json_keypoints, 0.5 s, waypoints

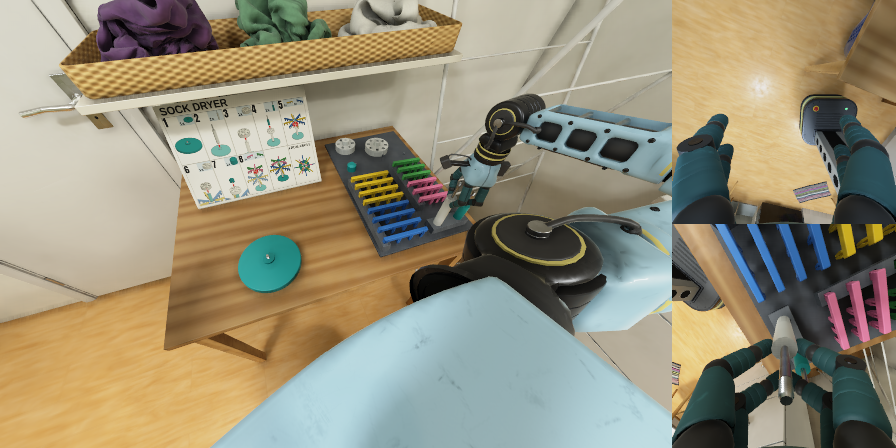R 221 -541 134, 0 1 -100, 71 -70 -1, 17, tips 19 -16 130, 19 17 131, -19 5 126, -19 -5 126. L 353 378 237, 0 0 -100, 0 -100 0, 112, tips 19 66 131, 19 -66 131, -19 -66 131, -19 66 131. Base. Head -38 54. Camera 109 -46 570, 46 -36 -81, -62 -79 0
{"right": {"points": [221.3, -542.0, 253.7, 207.7, -527.8, 133.9, 234.3, -554.2, 133.6], "thumb": [18.6, -16.3, 129.7], "index": [18.6, 17.4, 130.6], "middle": [-18.6, 4.8, 126.0], "ring": [-18.6, -5.0, 126.0]}, "left": {"points": [353.3, 377.7, 356.8, 353.2, 311.7, 236.8, 353.0, 443.4, 236.7], "thumb": [18.6, 66.1, 131.0], "index": [18.6, -66.1, 131.0], "middle": [-18.6, -66.1, 131.0], "ring": [-18.6, 66.1, 131.0]}, "base": [0.0, 0.0, 0.000], "head": [-0.663, 0.943]}

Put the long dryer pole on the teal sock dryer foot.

{"right": {"points": [224.2, -536.7, 298.7, 216.1, -529.1, 178.7, 232.1, -545.0, 178.7], "thumb": [18.6, 4.5, 119.8], "index": [18.6, -16.6, 111.7], "middle": [-18.6, -14.0, 114.3], "ring": [-18.6, 15.0, 114.2]}, "left": {"points": [353.5, 377.9, 357.6, 353.4, 311.7, 237.8, 353.3, 443.4, 237.5]}, "base": [-0.1, 0.1, 0.000]}
